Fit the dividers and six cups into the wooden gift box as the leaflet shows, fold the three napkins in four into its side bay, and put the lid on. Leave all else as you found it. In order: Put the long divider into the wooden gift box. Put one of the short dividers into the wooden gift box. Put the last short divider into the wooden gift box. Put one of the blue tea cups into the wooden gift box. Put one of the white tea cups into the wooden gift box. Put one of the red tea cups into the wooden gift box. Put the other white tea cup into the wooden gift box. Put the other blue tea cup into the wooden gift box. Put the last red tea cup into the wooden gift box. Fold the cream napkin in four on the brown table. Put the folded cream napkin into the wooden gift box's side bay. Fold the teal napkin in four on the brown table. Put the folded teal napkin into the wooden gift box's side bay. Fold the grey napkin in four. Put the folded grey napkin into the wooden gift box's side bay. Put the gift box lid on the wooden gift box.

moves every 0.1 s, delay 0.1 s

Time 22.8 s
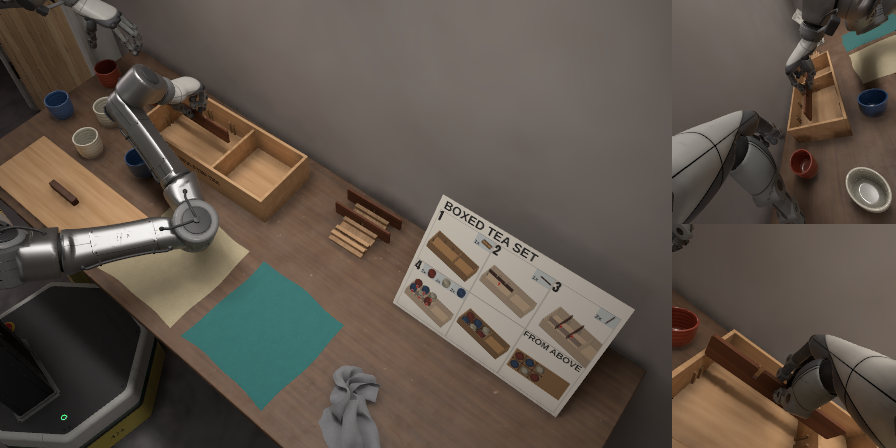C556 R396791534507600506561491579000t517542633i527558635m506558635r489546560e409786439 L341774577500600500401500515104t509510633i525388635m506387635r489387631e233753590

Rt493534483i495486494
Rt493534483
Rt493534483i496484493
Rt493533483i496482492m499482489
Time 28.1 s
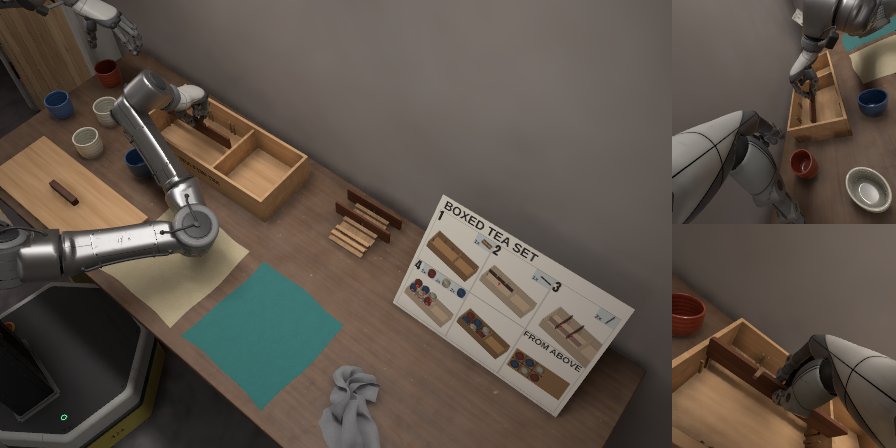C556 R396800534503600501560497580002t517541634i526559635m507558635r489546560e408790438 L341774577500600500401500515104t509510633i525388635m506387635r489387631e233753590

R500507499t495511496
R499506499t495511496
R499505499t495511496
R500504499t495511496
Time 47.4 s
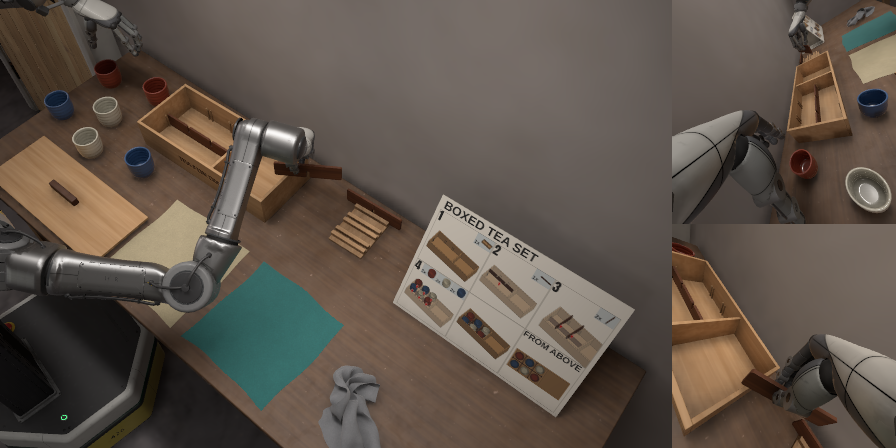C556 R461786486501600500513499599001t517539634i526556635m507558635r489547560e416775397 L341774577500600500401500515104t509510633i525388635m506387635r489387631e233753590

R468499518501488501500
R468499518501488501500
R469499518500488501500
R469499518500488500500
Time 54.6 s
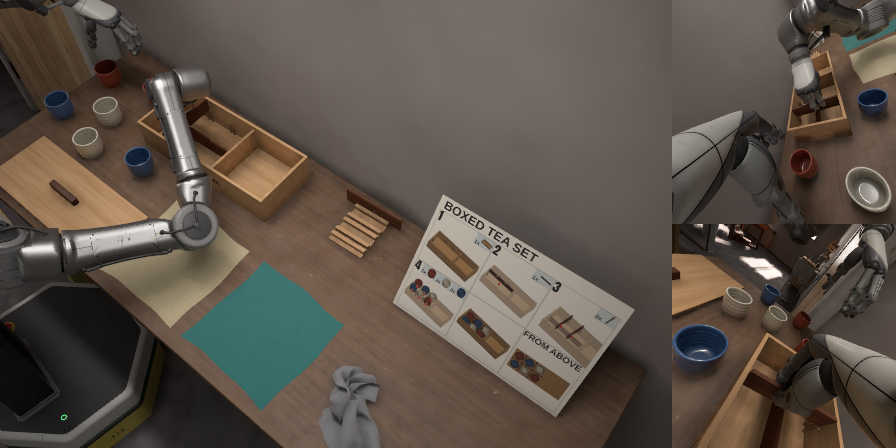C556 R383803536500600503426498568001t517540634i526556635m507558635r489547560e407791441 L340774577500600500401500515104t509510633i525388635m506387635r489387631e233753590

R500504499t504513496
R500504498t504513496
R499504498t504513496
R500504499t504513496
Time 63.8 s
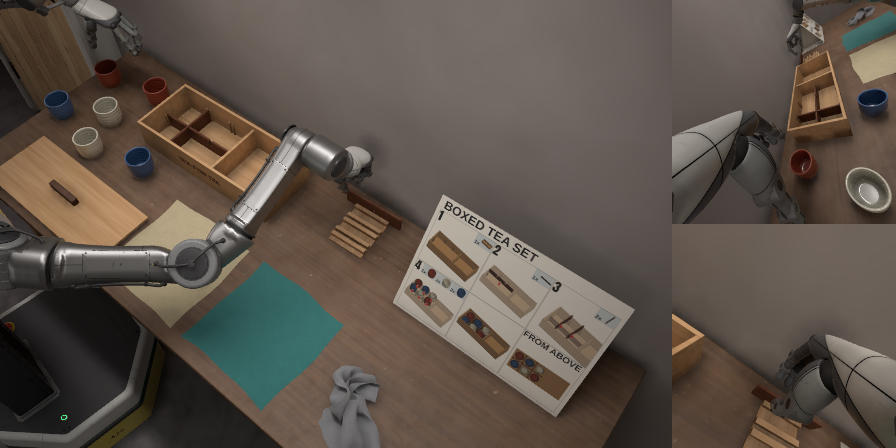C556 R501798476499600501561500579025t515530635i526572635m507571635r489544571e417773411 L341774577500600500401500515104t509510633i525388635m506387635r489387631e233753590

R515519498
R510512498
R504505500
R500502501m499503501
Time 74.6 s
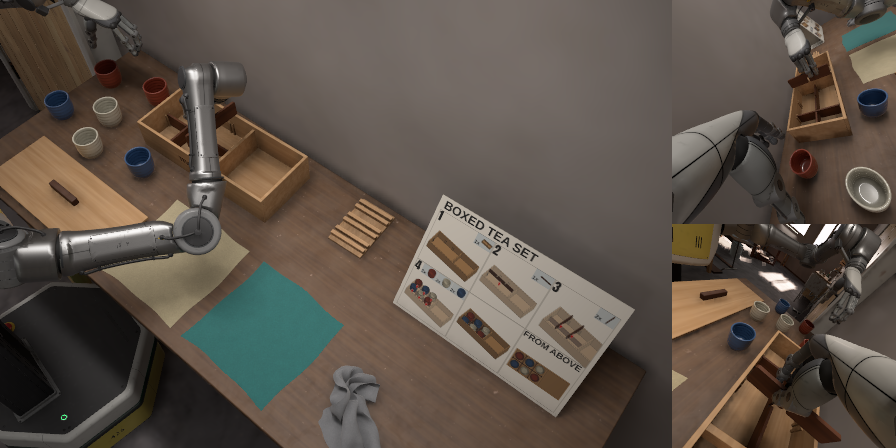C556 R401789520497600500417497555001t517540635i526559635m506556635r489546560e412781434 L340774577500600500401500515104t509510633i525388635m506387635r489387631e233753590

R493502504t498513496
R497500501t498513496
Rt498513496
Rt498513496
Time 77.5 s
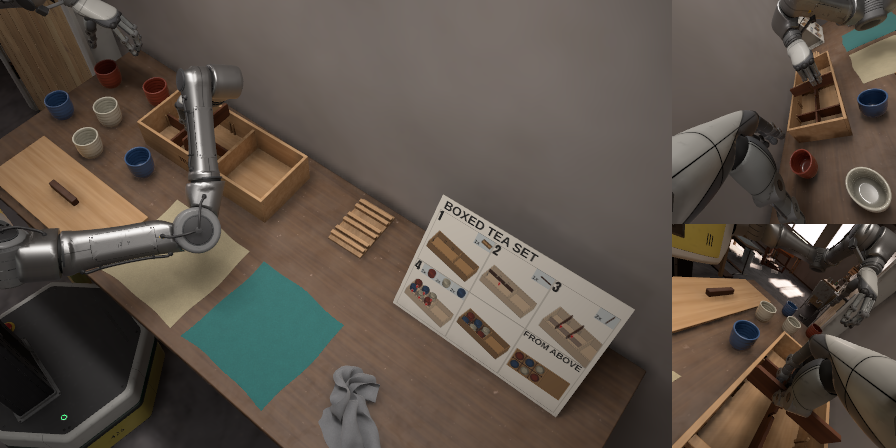C556 R399796522497600501413497550001t517539635i526559635m506556635r489546560e411784435 L340774577500600500401500515104t509510633i525388635m506387635r489387631e233753590

R499507499t496513495
R499508499t496513496
R499507499t496513496
R500507499t496513496
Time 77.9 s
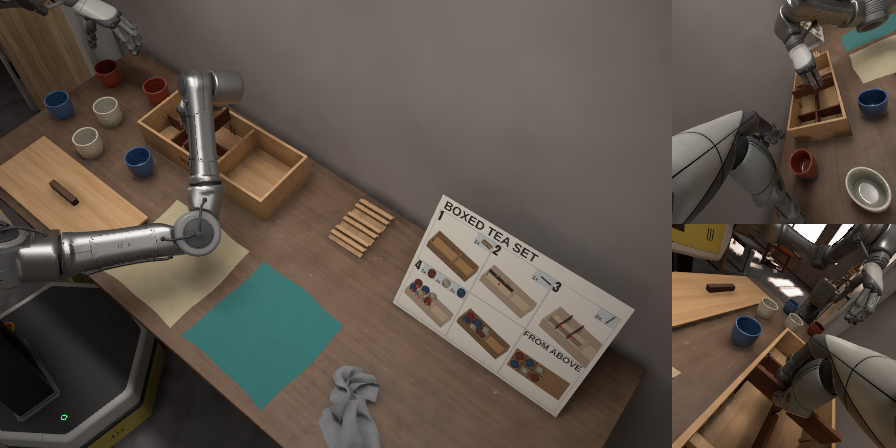C556 R399800522497600502413497550001t517539634i526559635m506556635r489546560e410787435 L340774577500600500401500515104t509510633i525388635m506387635r489387631e233753590

R500506499t496513496m500493496
R499505498t496513496
R499503498t496513495
Rt496513495
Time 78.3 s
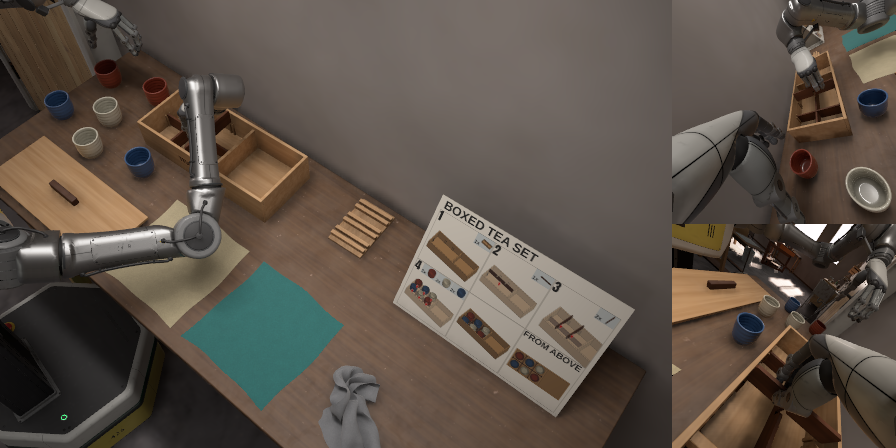C556 R399802522497600501413497550001t517539634i526559635m507556635r489546560e410788434 L340774577500600500401500515104t509510633i525388635m506387635r489387631e233753590

Rt496513495
Rt496513496
Rt496513496i499497499
Rt496513496
Rt496513496
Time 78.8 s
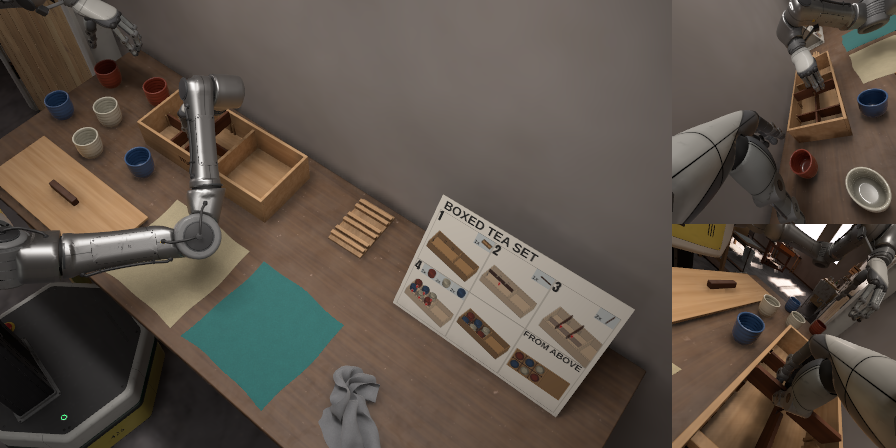C556 R399802522497600501413497550002t517539634i526559635m507556635r489546560e410788434 L340774577500600500401500515104t509510633i525388635m506387635r489387631e233753590

Rt495513496
Rt495513496
Rt495513496
Rt495513496i499496499
R500500500t495513496
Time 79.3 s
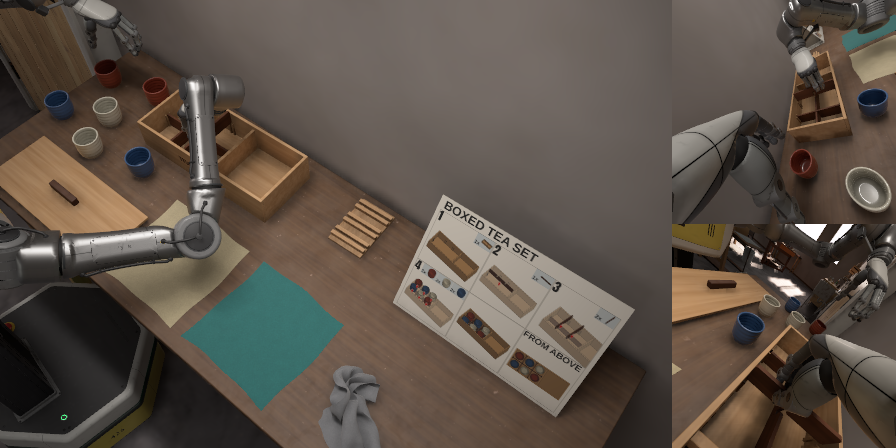C556 R399802522497600501413497550002t517540635i525559635m507556635r489546560e410788434 L340774577500600500401500515104t509510633i525388635m506387635r489387631e233753590

R500501500t495513495
R500502500t495513495
R500503499t495513495
R500504499t495513496
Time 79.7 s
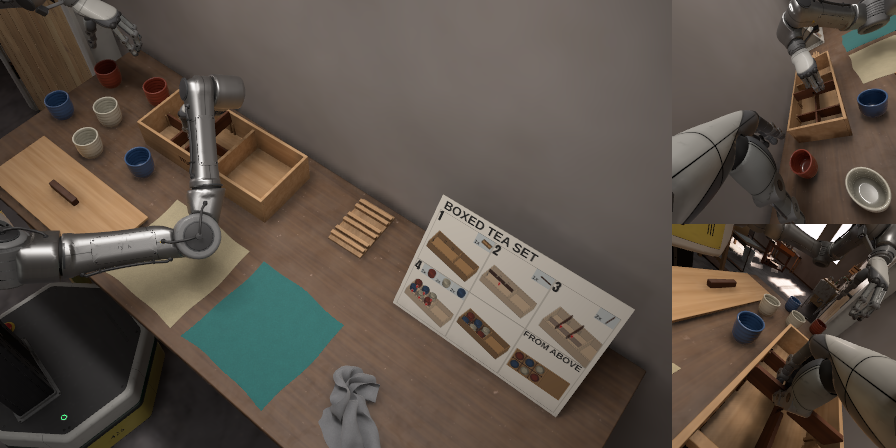C556 R399803522497600501413497550001t517540634i525559635m507556634r489546560e410789434 L340774577500600500401500515104t509510633i525388635m506387635r489387631e233753590

R500505499t495513496
R500505500t495513496
R500506500t495513496
R500506499t495513496
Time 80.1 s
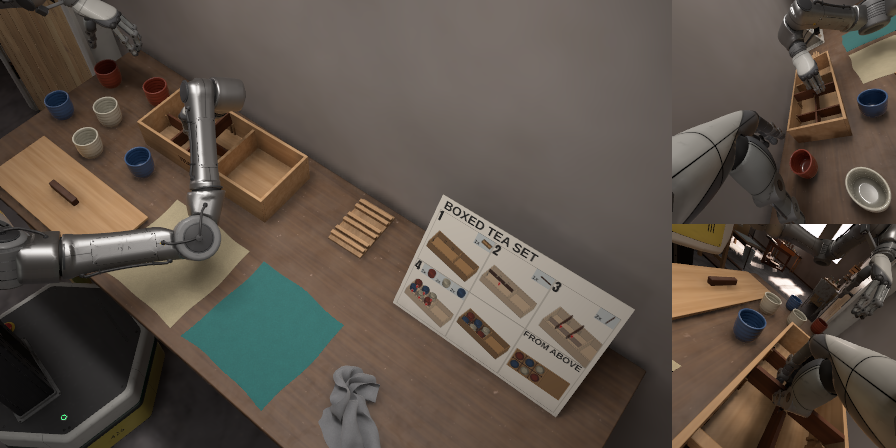C556 R399805522497600501413497550001t517540634i525559635m507556634r489546560e410790434 L340774577500600500401500515104t509510633i525388635m506387635r489387631e233753590

R500506499t495513495
R500506499t495513496
R499507500t495513496
R499504499t495513496
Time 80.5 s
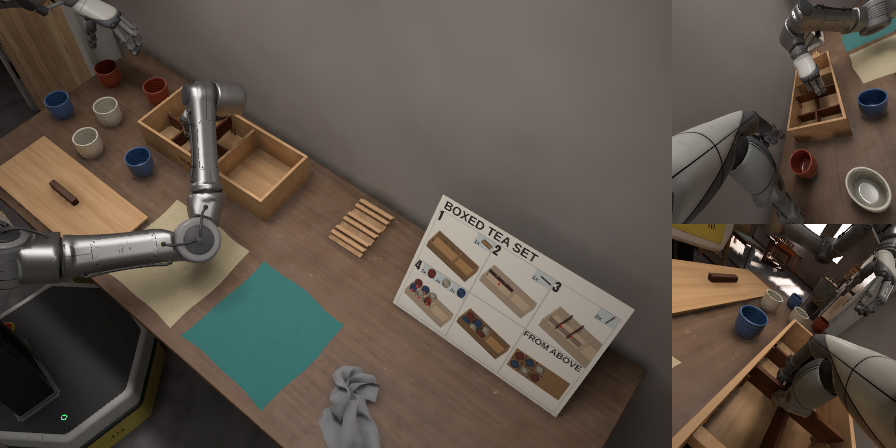C556 R399808522497600501413497550001t517540635i525559635m507556634r489546560e409792433 L341774577500600500401500515104t509510633i525388635m506387635r489387631e233753590

R500504499t495513495
R500505499t495513495
R500505499t495513495
R500504499t495513496
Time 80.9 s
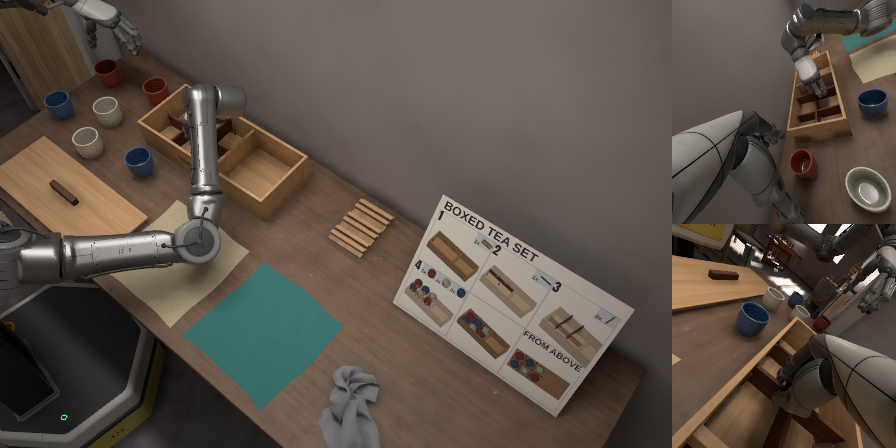C556 R399810522497600502413497550001t517540634i525559635m507556634r489546560e409793433 L340774577500600500401500515104t509510633i525388635m506387635r489387631e233753590

R500505499t495513496
R500506499t495513496
R500505499t495513496
R500504499t495513496i499495498
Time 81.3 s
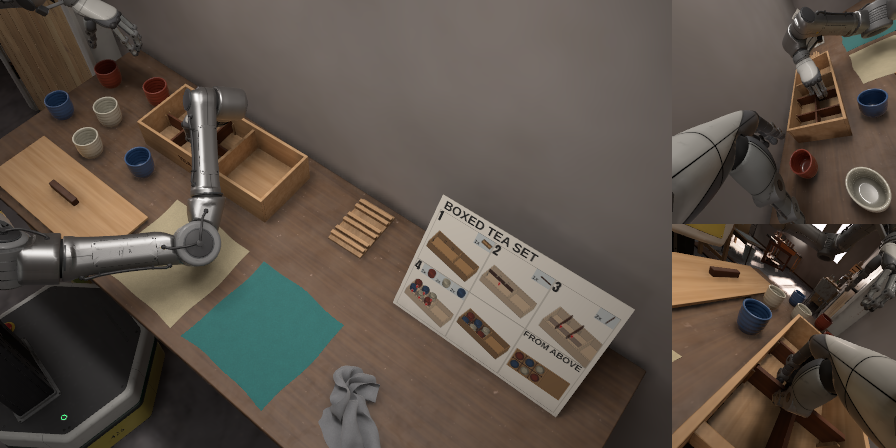C556 R399812522497600501413497550001t517540634i525559635m507556634r489546560e409794433 L340774577500600500401500515104t509510633i525388635m506387635r489387631e233753590

R499504500t495513496
R499503500t495513495
R500502499t495513496
Rt495513496
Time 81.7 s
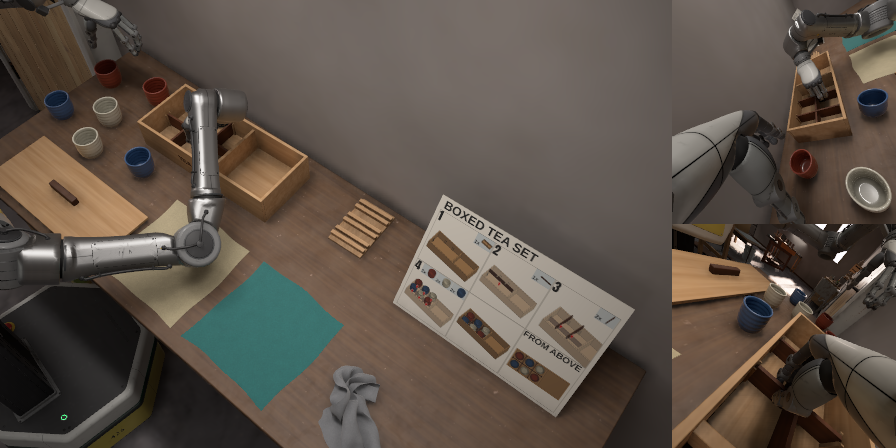C556 R399814522497600502413497550001t517539634i525558635m507556634r489546560e409795432 L340774577500600500401500515104t509510633i525388635m506387635r489387631e233753590

Rt495513496m499493497
Rt495513496
Rt495513496
Rt497509497i500497499m500495498
Rt499503499i500499500m500499499
Rt500499500i500501500m500501500
hold
Rt500499500i500501500m500501500
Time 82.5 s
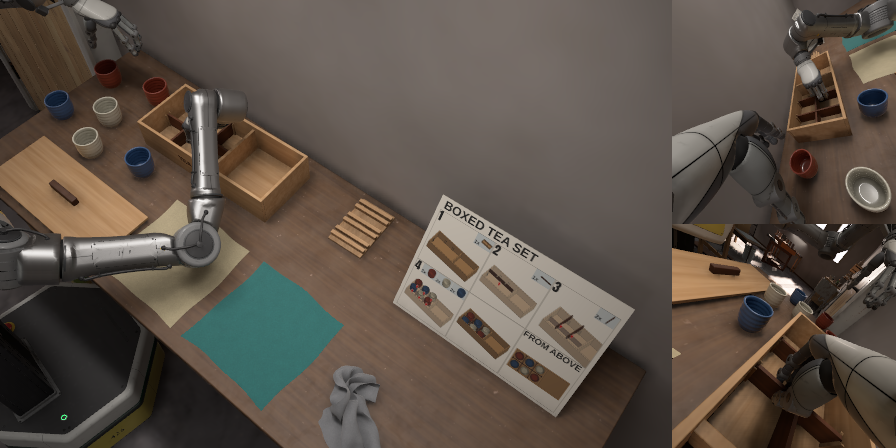C556 R399814522497600501413497550004t516538635i526560635m506557635r489546560e409795432 L340774577500600500401500515104t509510633i525388635m506387635r489387631e233753590

Ri500501500m500501500
Rt500497500i500503500m500503500
Rt499494500i500507500m500509500r500499504
Rt499494499i500508500m500511500r500499506
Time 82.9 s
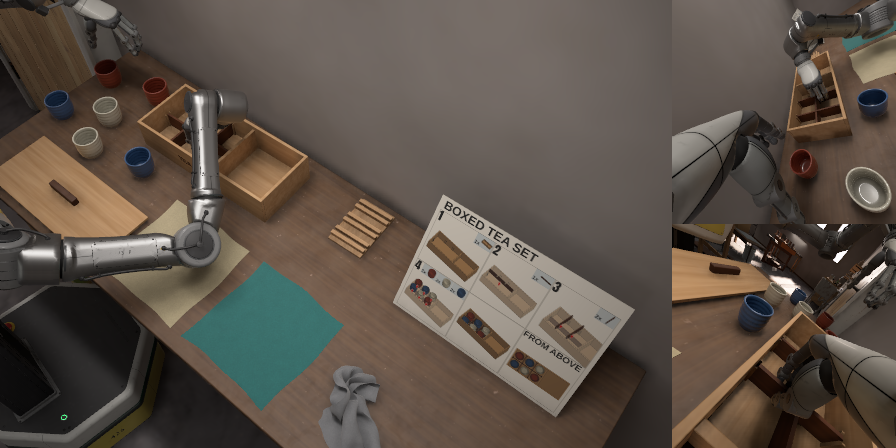C556 R399814522497600501413497550008t516536635i525562635m506559635r489546560e409795432 L340774577500600500401500515104t509510633i525388635m506387635r489387631e233753590

Ri500506500r500499506
Rt500499500m501504501r500499506
Rr500499505
Ri500501500
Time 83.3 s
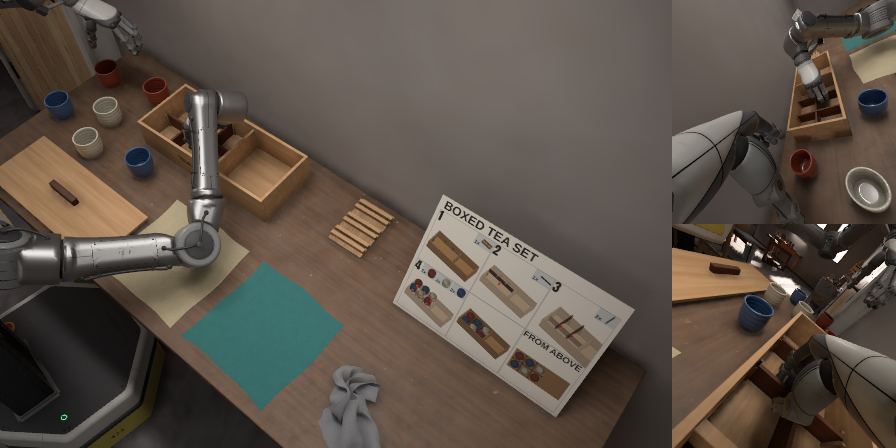C556 R399814522497600501413497550022t515531634i525569635m507569635r489544568e409795432 L340774577500600500401500515104t509510633i525388635m506387635r489387631e233753590

Rr500499502
hold
hold
R499493499
R499487499
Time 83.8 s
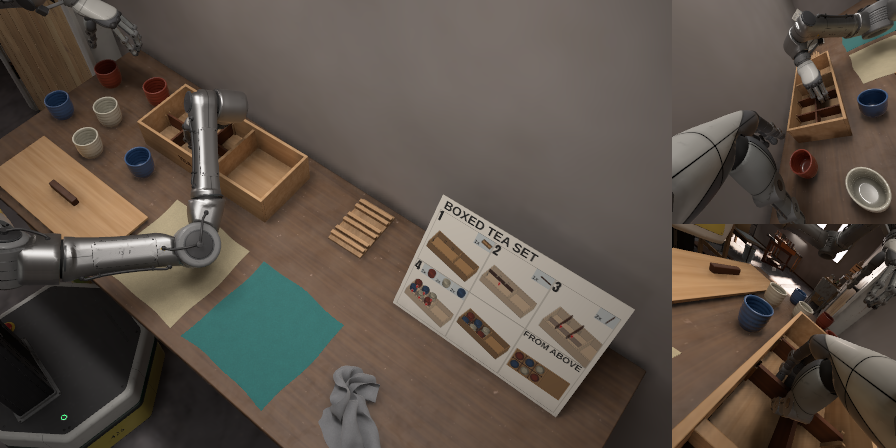C556 R399814522497600501413497550022t515531635i526570635m507570636r489543571e409795432 L340774577500600500401500515104t509510633i525388635m506387635r489387631e233753590

R500479499
R500474498
R499470498
R497469498
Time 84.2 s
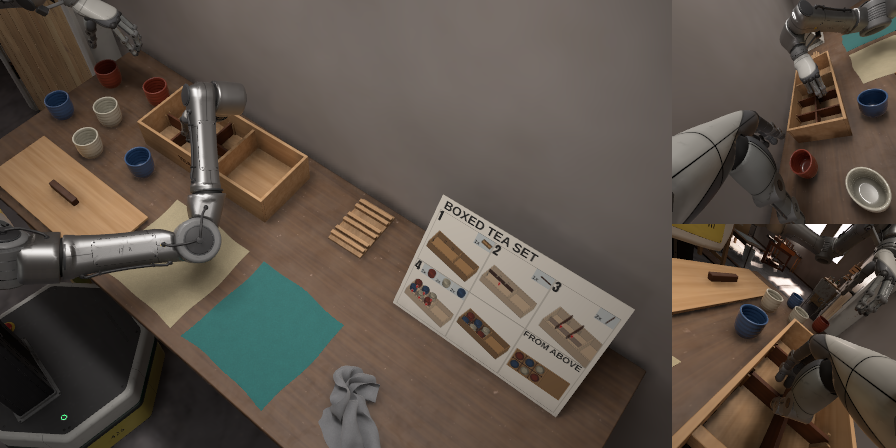C556 R399803522497600502413497550022t515531635i526570635m507570636r489543571e410789434 L340774577500600500401500515104t509510633i525388635m506387635r489387631e233753590

R494472497500500501500
R490477495
R485483492501501502500
R480488490502501503500
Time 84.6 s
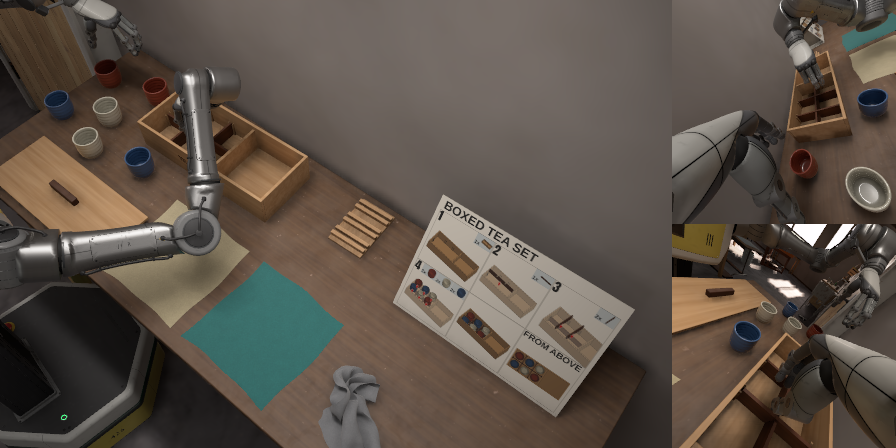C556 R396794521497600502413496550022t515531635i526570635m507570636r489543571e411785434 L340774577500600500401500515104t509510633i525388635m506387635r489387631e233753590

R475494488503501505500
R472497487503501505500
R471499486502502505500
R470499486502502505500
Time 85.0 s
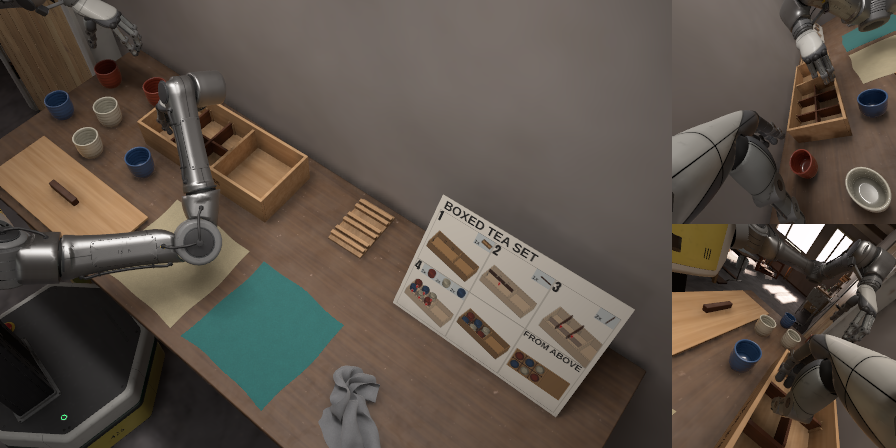C556 R385791516491599506415489551022t515531635i526570635m507570636r489543571e411790429 L340774577500600500401500515104t509510633i525388635m506387635r489387631e233753590

R470500485502501505500
R471501486502501504500
R473503487502501504500
R476507488502501504500
